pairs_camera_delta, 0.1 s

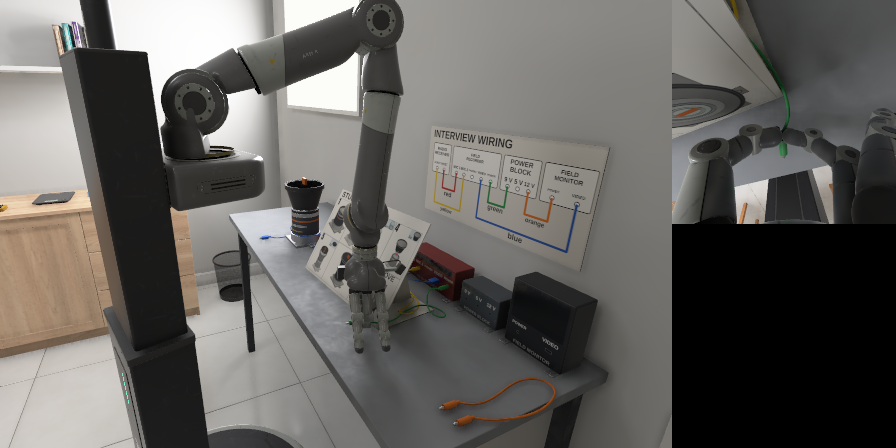R 68 244 955, 0 96 29, 12 29 -95, 0, tips 0 -14 158, 30 116 164, 0 8 160, -30 118 163. Base. Camera 579, 1 -94 -33

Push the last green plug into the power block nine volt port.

position x=+0 y=-4 z=-1 rotation rx=+0.0 ry=+0.0 rz=+0.1 grip=+1 thumb thumb_x=+0 thumb_y=+3 thumb_z=-2 index index_x=+0 index_y=+4 index_z=-4 middle middle_x=+0 middle_y=-4 middle_z=-2 ring ring_x=+0 ring_y=-1 ring_z=+0 | base forward=+0 left=+0 turn_left=+0.0
